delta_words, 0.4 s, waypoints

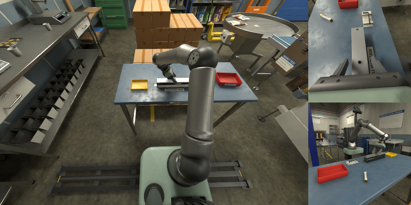R 168 558 629, 63 77 2, 2 1 -100, 70. Base. Camera 633, 0 81 58, 100 0 0

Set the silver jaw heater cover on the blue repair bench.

R left 1 down 6 tipaway 0 close 40 B500500500
